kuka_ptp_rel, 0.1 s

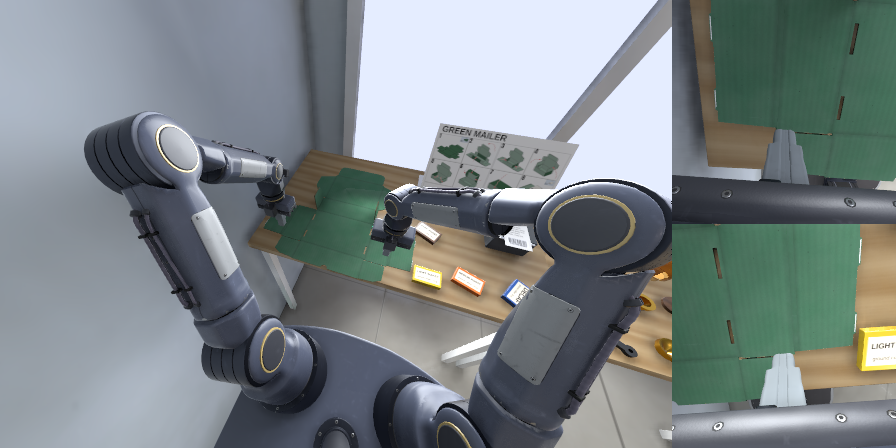R joints -23 43 8 98 -29 53 50, 435 -7 845, 1 0 -100, 1 -100 0, 0. L joints 11 24 -8 101 -21 50 -6, 438 354 845, 0 0 -100, -2 -100 0, 0. Torso joints 440. Base. Camera 44 25 1446, 58 20 -79, 32 -95 0

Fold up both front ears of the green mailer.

R: PTP_REL {A1 0.28, A2 -0.02, A3 -0.55, A4 3.28, A5 -1.52, A6 -3.12, A7 -0.36}
R: GRIP(0.3)
L: PTP_REL {A1 1.60, A2 0.24, A3 -0.26, A4 2.06, A5 -0.64, A6 -2.72, A7 -2.64}
L: GRIP(0.3)
